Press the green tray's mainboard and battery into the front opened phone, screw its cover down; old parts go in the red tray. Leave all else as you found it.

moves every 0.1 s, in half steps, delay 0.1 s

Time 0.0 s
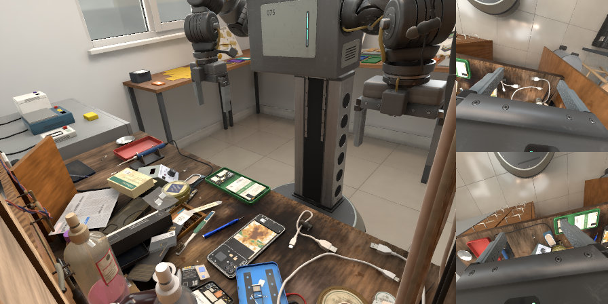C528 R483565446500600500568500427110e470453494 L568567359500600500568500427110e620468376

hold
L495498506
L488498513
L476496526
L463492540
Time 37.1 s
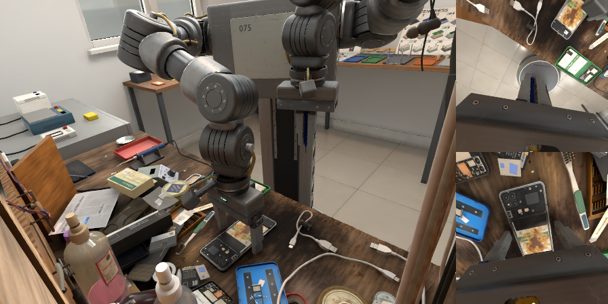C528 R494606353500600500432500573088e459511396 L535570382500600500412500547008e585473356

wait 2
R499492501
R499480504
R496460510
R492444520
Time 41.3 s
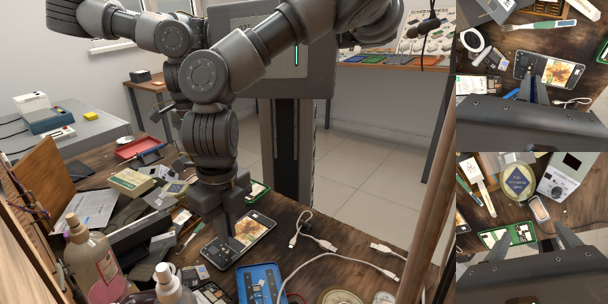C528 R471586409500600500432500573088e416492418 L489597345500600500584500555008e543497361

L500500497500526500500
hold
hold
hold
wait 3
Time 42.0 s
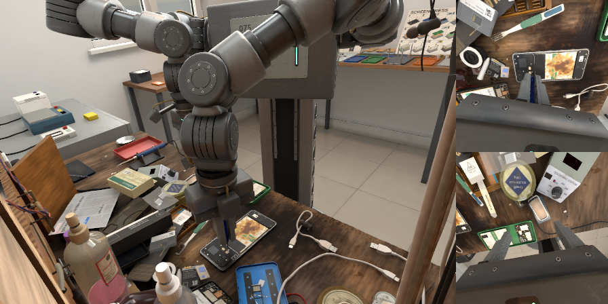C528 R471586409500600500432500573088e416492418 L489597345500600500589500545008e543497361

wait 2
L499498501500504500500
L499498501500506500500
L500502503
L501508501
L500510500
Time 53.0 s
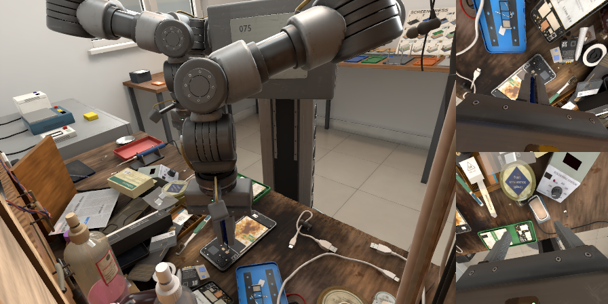C528 R471586409500600500432500573088e416492418 L489598345500600500402500517008e545509357

L500504500500382500500e496504502
L500504500500382500500e501506499
L500504500500380500500e500502500
L500504500500378500500e500502500
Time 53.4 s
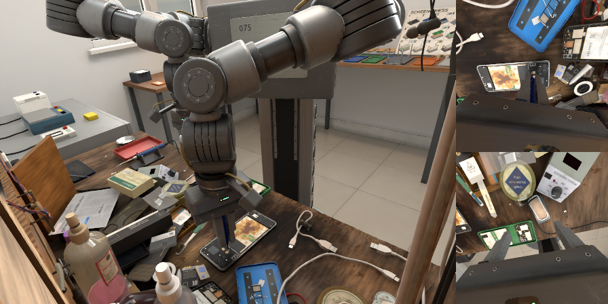C528 R471586409500600500432500573088e416492418 L489598345500600500415500448008e545509358

L501504501500380500500e500500500
L501504501500380500500e500500500
L500504500503378500500e501506499
L500504500503380500500e501506499
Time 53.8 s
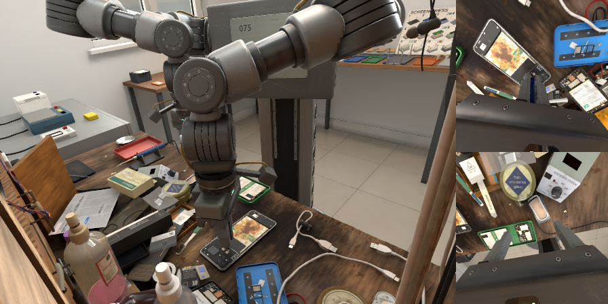C528 R471586409500600500432500573088e416492418 L489598345500600500494500400008e545508358

L500504500500380500500e501504499
L501504501500386500500e501504499
L501506501500426500500
hold
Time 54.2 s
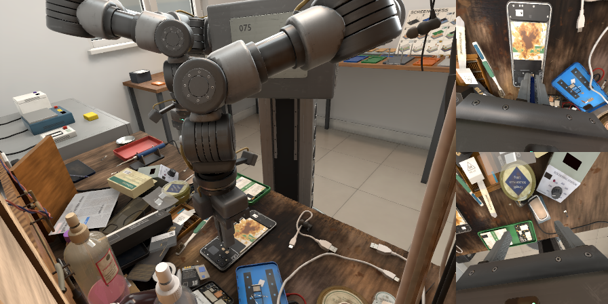C528 R471586409500600500432500573088e416492418 L489598345500600500561500421008e545509357

hold
hold
hold
hold
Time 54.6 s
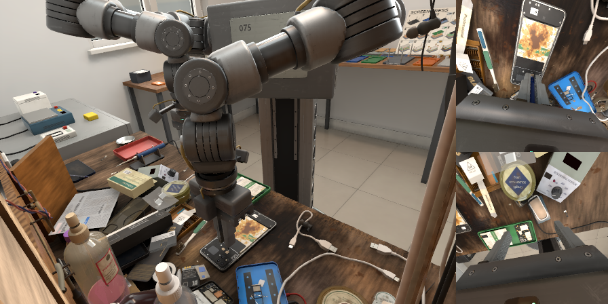C528 R471586409500600500432500573088e416492418 L489598345500600500571500429008e545509357

L500500500
L500496500501506499500
L500496500500546500500
L500498500500590500500e497474506
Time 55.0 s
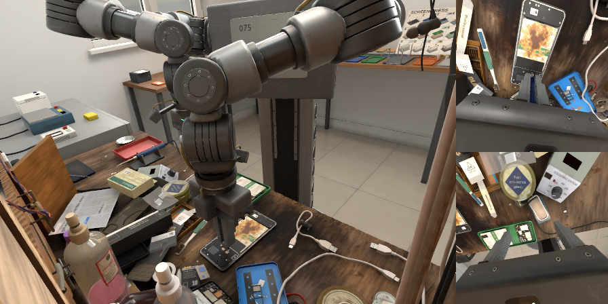C528 R471586409500600500432500573088e416492418 L489598345501600500567500426008e545508358

L500498500500614500500
L500498500500618500500
L500498500500618500500e492466512
L500500500500616500500
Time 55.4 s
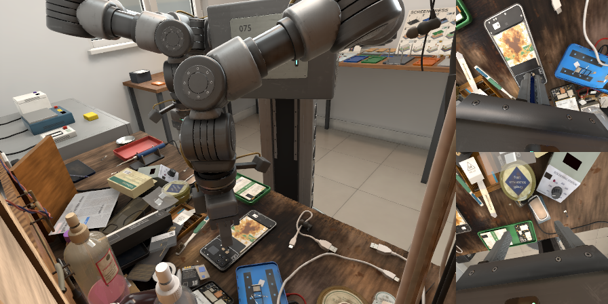C528 R471586409500600500432500573088e416492418 L489598345500600500505500400008e544504359

L500498500500616500500e495478509
L501500501500618500500e500490503
L500500500500620500500e503496500
L500500500500620500500e500500500
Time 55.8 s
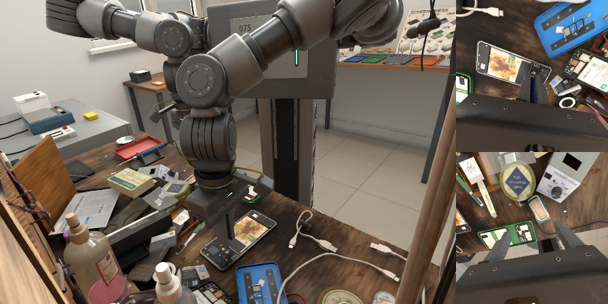C528 R471586409500600500432500573088e416492418 L489598345501600500429500429008e542499361

L500500500500618500500e500500500
L500500500500618500500e500498500
L500500500500620500500e500498500
L500500500500620500500e501502499
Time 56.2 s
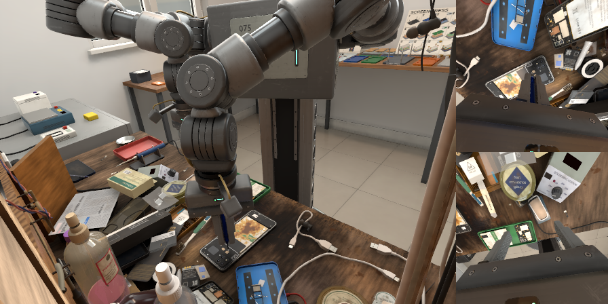C528 R471586409500600500432500573088e416492418 L489598345500600500400500506008e542499361

L500500500500618500500e504500498
L500500500500616500500e503496500
L500498500500618500500e504498498
L500498500500620500500e501500499
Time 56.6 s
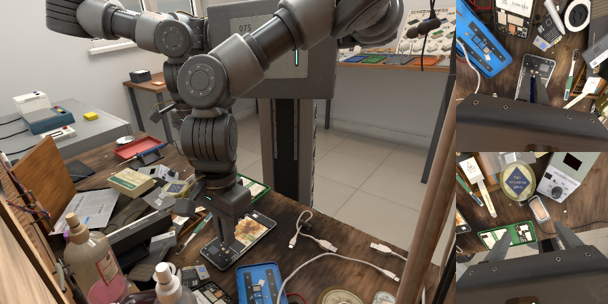C528 R471586409500600500432500573088e416492418 L489598345500600500438500578008e542499361

L500500500500618500500e501502499
L500500500500620500500e500500500
L501500501500618500500e500498500
L500500500500618500500e500500500
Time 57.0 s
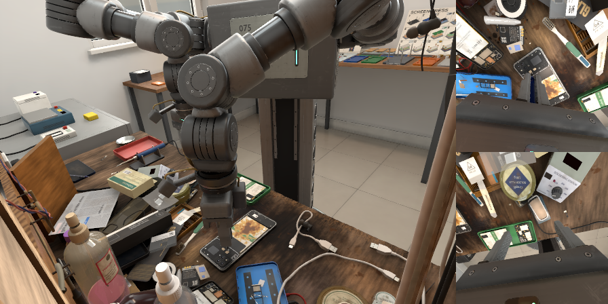C528 R471586409500600500432500573088e416492418 L489598345500600500518500598008e543499361

L500500500500620500500e500500500
L500500500500610500500
L500502500500570500500
L500506503500528500500
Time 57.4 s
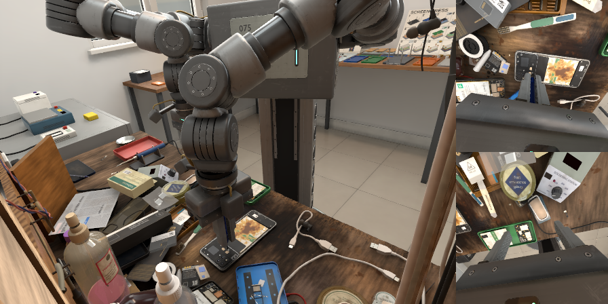C528 R471586409500600500432500573088e416492418 L489598345499600500584501554008e543498361

hold
L500502500
hold
hold
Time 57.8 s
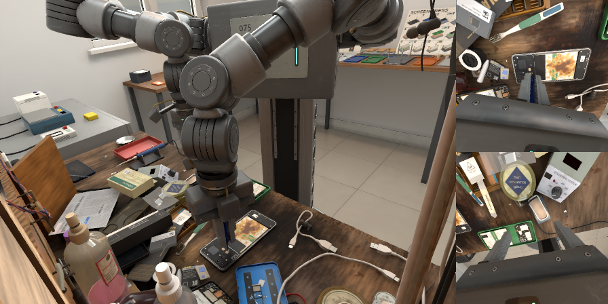C528 R471586409500600500432500573088e416492418 L489598345499600500591501542008e542497361

hold
L500502500500492500500
L500504500500484500500
L500504500500478500500
L500504500500470500500
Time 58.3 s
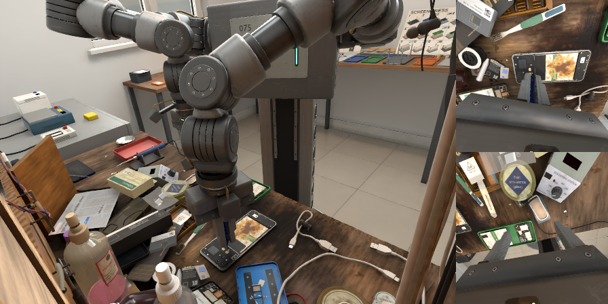C528 R471586409500600500432500573088e416492418 L489598345500600500588500547008e542498361

L500504500500440500500
L500504500501408501500
L500504500501390501500
L500504500500388500500
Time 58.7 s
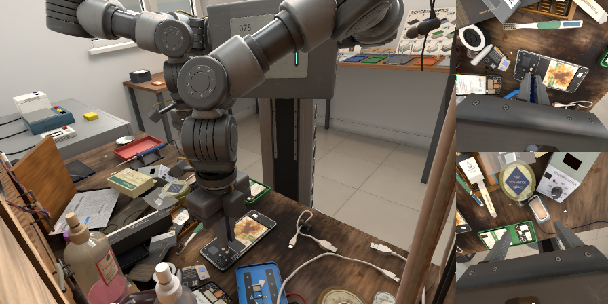C528 R471586409500600500432500573088e416492418 L489598345500600500563501577008e543501360

L500504500500388500500
L500504500500386500500
L501504499500386500500
L501504499500386500500e500520497
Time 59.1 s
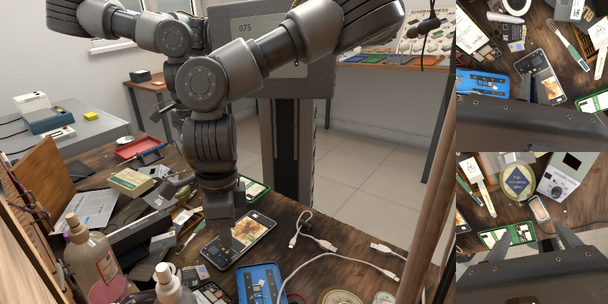C528 R471586409500600500432500573088e416492418 L489598345500600499491501600008e545506358

L501504499500386500500e501508499
L500504500500388500500e500502500
L500504500500386500500e500502500
L501504499500394500500e500500500
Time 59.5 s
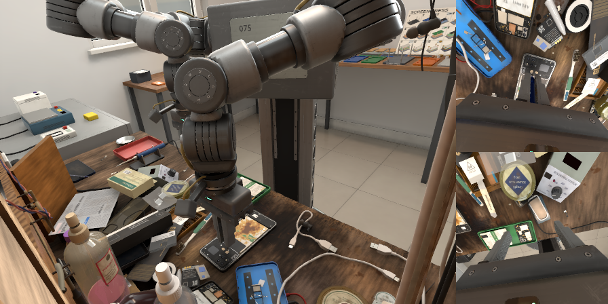C528 R471586409500600500432500573088e416492418 L489598345500600499422500563008e545508357

L501504499500430500500
L501504499500470500500
hold
hold
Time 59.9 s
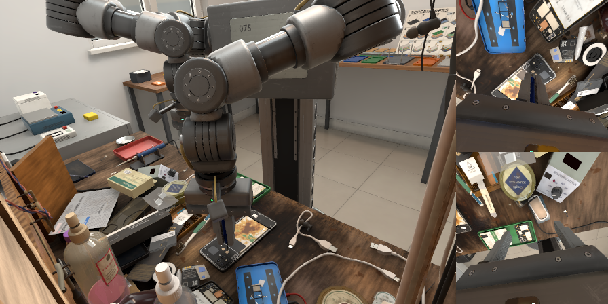C528 R471586409500600500432500573088e416492418 L489598345500600500402500517008e545508357

L501504499500452500500e494498503
L501504499500406500500e496504502
L501504499500382500500e496504502
L503504500500380500500e500500500
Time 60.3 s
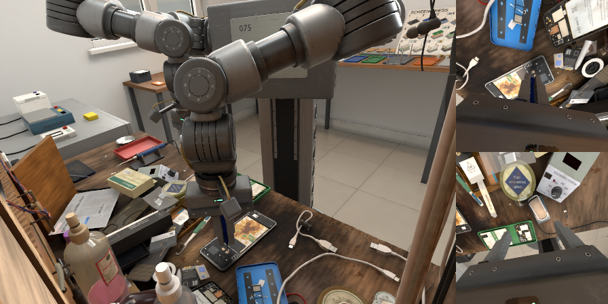C528 R471586409500600500432500573088e416492418 L489598345500600500401500487008e545508358

L501504501500380500500e500502500
L501504501501380499500e496508502
L501504501501380499500e496506502
L501504501501378499500e500502500
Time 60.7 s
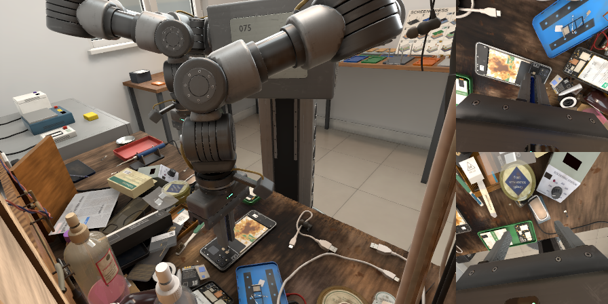C528 R471586409500600500432500573088e416492418 L489598345500600500444500417008e545508358

L501504501500380500500e500500500
L501504501500378500500e500500500
L501504501500378500500e501504499
L501504501501388501500e501504499
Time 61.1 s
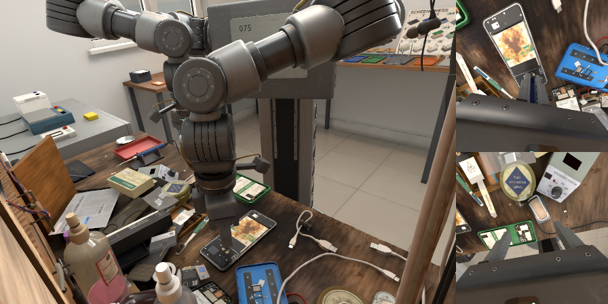C528 R471586409500600500432500573088e416492418 L489598345500600500525500403008e545508358

L501504501503428500500
L501504501503470500500
L501504501500492500500
hold
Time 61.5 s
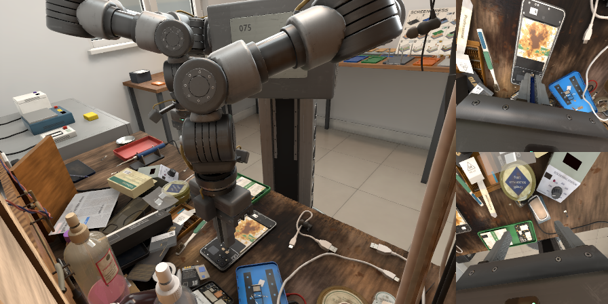C528 R471586409500600500432500573088e416492418 L489598345500600500570500429008e545509357

hold
L500500500
L500496500501508499500
L500496500501546499500
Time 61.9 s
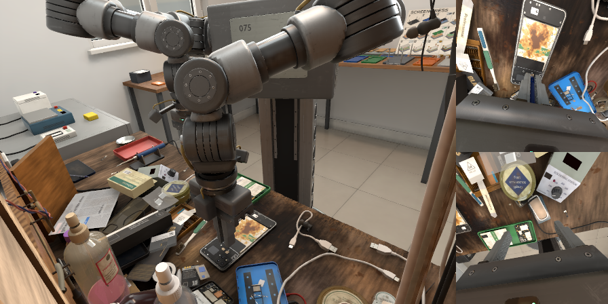C528 R471586409500600500432500573088e416492418 L489598345500600500571500429008e545508357

L501496501500588500500
L501498501500612500500e495468509
L500500500500618500500
L500500500500618500500
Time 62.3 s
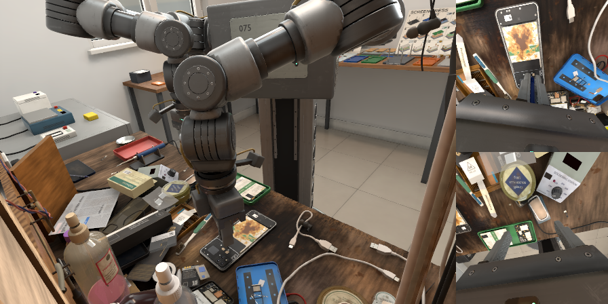C528 R471586409500600500432500573088e416492418 L489598345500600500526500404008e544505358

L500500500500618500500
L501498499500620500500
L500498500500618500500e495488506
L500500500500618500500
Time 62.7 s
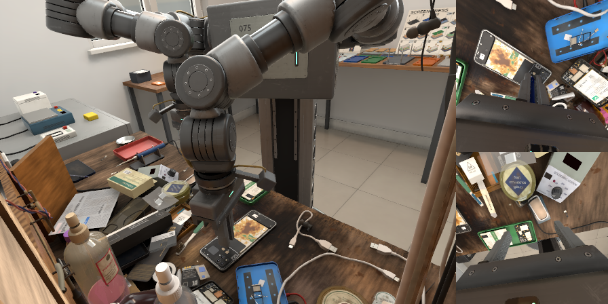C528 R471586409500600500432500573088e416492418 L489598345501600500445501416008e542500361

L500502500500616500500e500500500
L500500500500620500500e506502497
L500498500500618500500e507504495
L501500501500618500500
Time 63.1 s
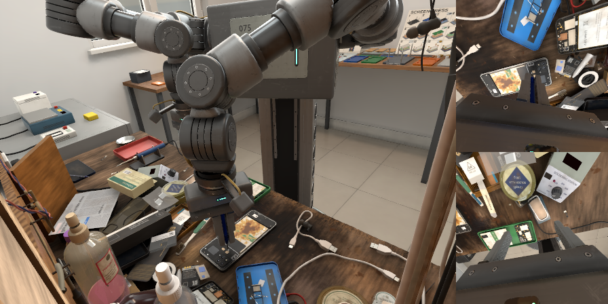C528 R471586409500600500432500573088e416492418 L489598345501600500401500485008e542499361

L500500500500618500500e499496501
L500498500500620500500e503502497
L500498500500618500500e504506496
L500500500500618500500e506502497
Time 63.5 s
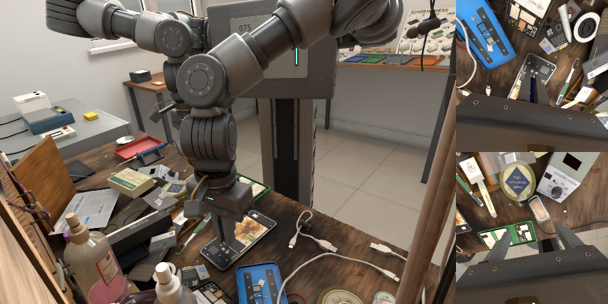C528 R471586409500600500432500573088e416492418 L489597345500600499423501564008e542499361

L500502500500620500500
L500500500500620500500e500498500
L500498500500618500500e503502497
L500500500500616500500e507504495
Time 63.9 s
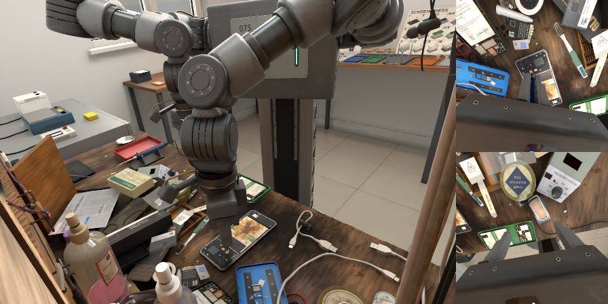C528 R471586409500600500432500573088e416492418 L489598345500600499497501600008e542498361

L500500500500618500500e499498501
L501500501500620500500e500500500
L501500501500610500500
L501504501501572499500
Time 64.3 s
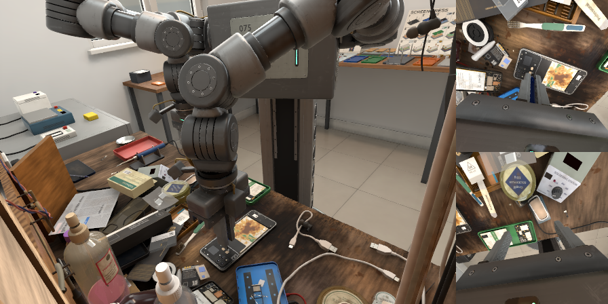C528 R471586409500600500432500573088e416492418 L489598345499600500573501569008e543498361

L500504500
L499504499500504500500
L500502500
hold
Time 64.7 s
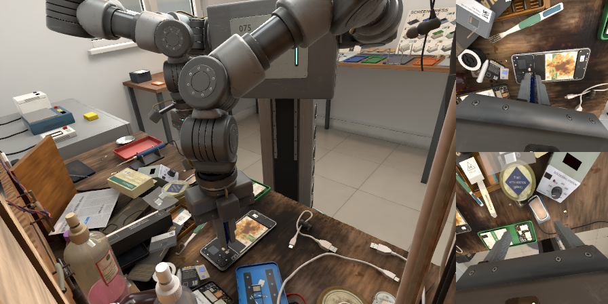C528 R471586409500600500432500573088e416492418 L489598345500600500591500542008e542498362

hold
hold
L500502500500492500500
L500504500500484500500
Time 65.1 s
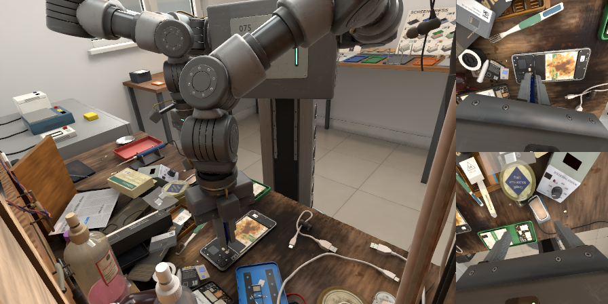C528 R471586409500600500432500573088e416492418 L489598345500600500591500542008e542497361

L500504500500478500500
L500504500500470500500
L500504500500440500500
L500504500500410500500
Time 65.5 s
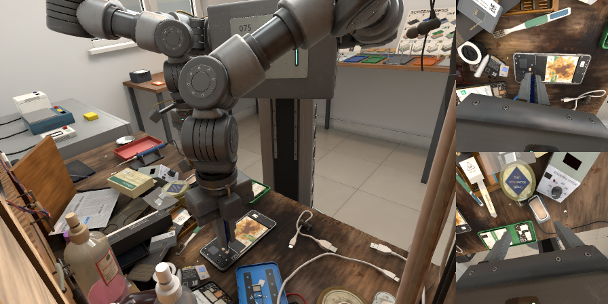C528 R471586409500600500432500573088e416492418 L489598345500600500583500555008e542499361

L500504500500392500500
L500504500500388500500
L500504500500386500500
L500504500500386500500
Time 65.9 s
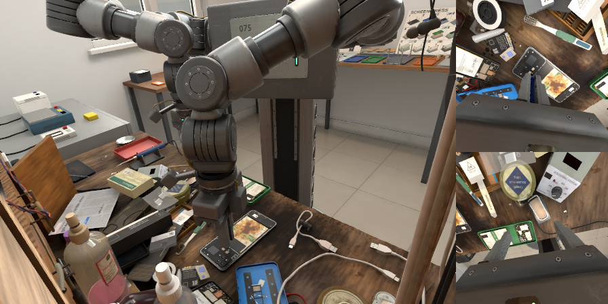C528 R471586409500600500432500573088e416492418 L489598345500600500529500596008e544503359

L500504500500386500500
L500504500500386500500e505520494
L500504500499388501500e503510497
L501504499500386500500e500502500
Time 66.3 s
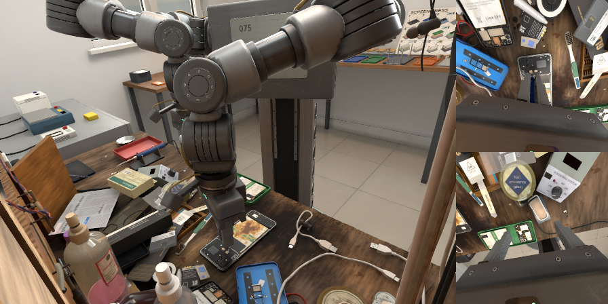C528 R471586409500600500432500573088e416492418 L489598345500600500453500588008e545509358

L501504499500388500500e500500500
L501504499500394500500e501506499
L500504500500430500500
L500504500500472500500
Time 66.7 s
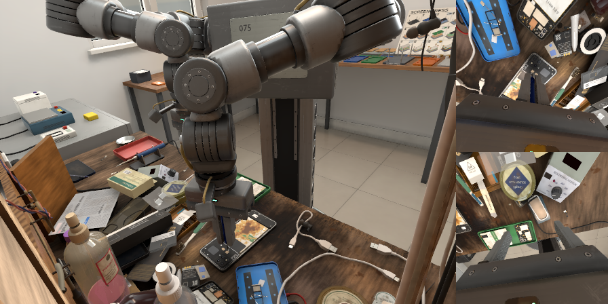C528 R471586409500600500432500573088e416492418 L489598345500600500404500529008e545509357

hold
hold
L501504499500452500500e499494501
L501504499500404500500e497490503
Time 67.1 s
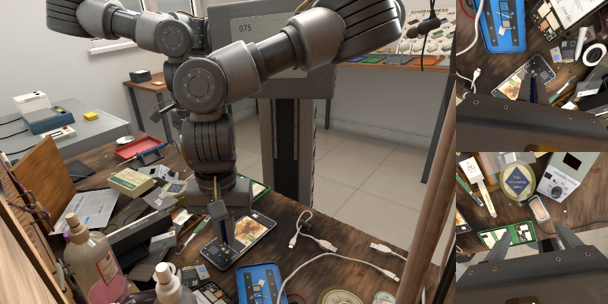C528 R471586409500600500432500573088e416492418 L489598345500600500402500518008e545509357

L501504499500382500500
L500504500500380500500e496506502
L500504500500378500500e500500500
L501504501500380500500e500500500
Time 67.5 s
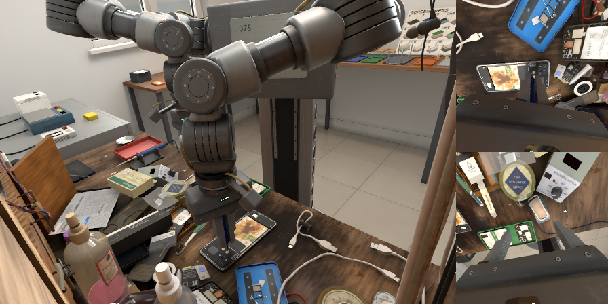C528 R471586409500600500432500573088e416492418 L489598345500600500421500439008e545508358

L501504501500380500500e501506499
L501504501501378499500e500502500
L500504500503380500500e499496501
L500504500500380500500e500502500
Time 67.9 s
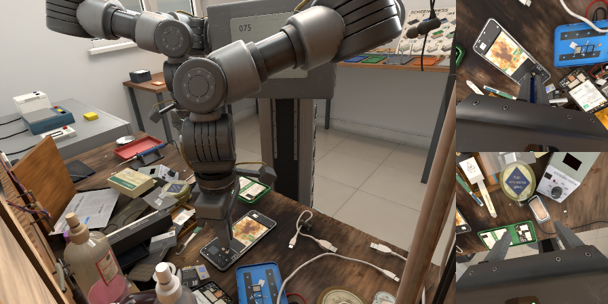C528 R471586409500600500432500573088e416492418 L489598345500600500483500401008e545509358

L501504501500380500500e501504499
L501504501500388500500
L501504501503426500500
hold
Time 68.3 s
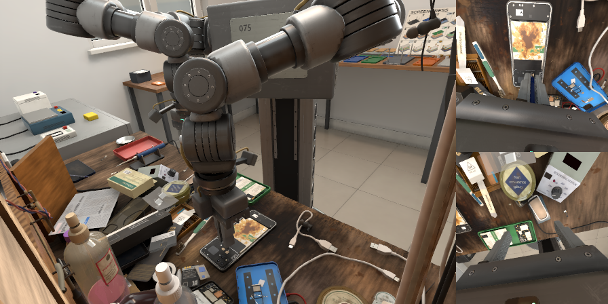C528 R471586409500600500432500573088e416492418 L489598345500600500561500421008e545509357

hold
L501504501500498500500
Le499496501
hold
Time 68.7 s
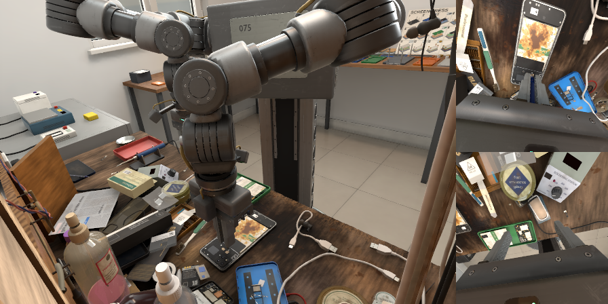C528 R471586409500600500432500573088e416492418 L489598345500600500571500429008e545510357

hold
L500500500
L500496500500508500500
L500496500500546500500
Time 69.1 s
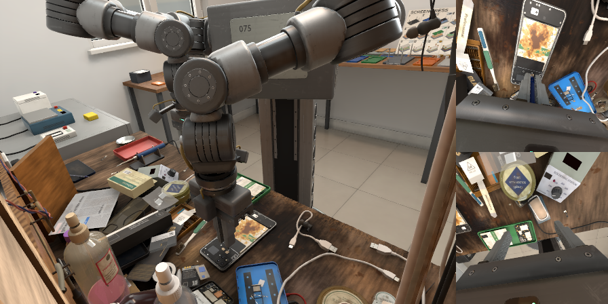C528 R471586409500600500432500573088e416492418 L489598345500600501571500429008e545509357

L500496500500590500500
L501498501500612500500
L500500500500618500500e491470510
L500500500500618500500
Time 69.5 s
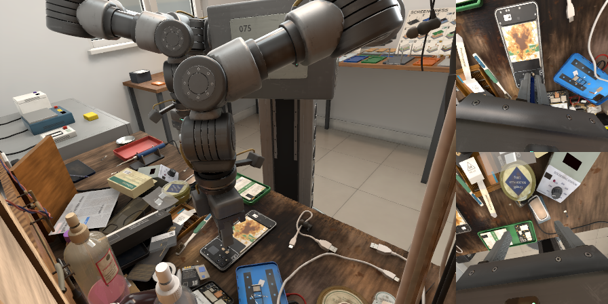C528 R471586409500600500432500573088e416492418 L489598345500600500516500401008e544504359

L500498500500620500500
L500500500500618500500
L500500500500618500500
L500498500500618500500e499488504
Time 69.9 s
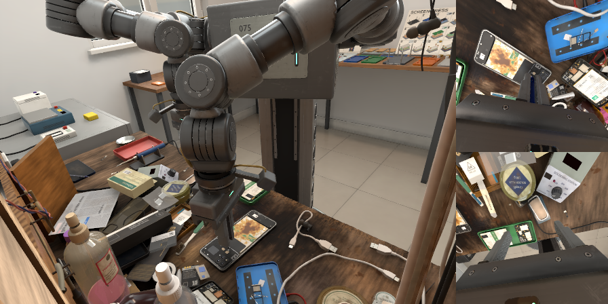C528 R471586409500600500432500573088e416492418 L489598345501600500445501416008e542500360

L501498501500620500500e503502497
L500500500500618500500e507504495
L500502500500618500500
L500500500500620500500e499498501
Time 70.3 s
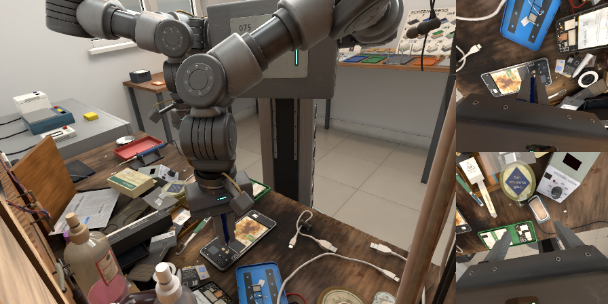C528 R471586409500600500432500573088e416492418 L489598345501600500400501495008e542499361

L500498500500618500500e503504497
L500500500501616501500e504506496
L500500500500618500500e499496501
L500500500500620500500e499496501
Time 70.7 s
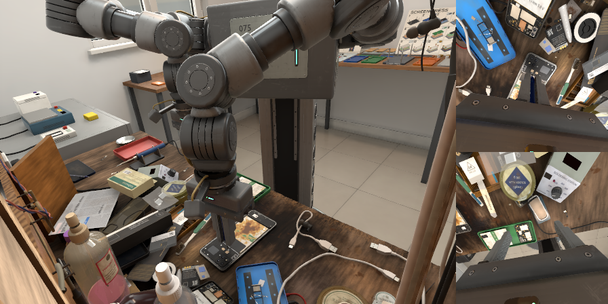C528 R471586409500600500432500573088e416492418 L489598345500600500423500564008e542499361

L499498501500618500500e501502499
L500500500500618500500e506502497
L500500500500618500500e503496500
L500500500500618500500e503496500
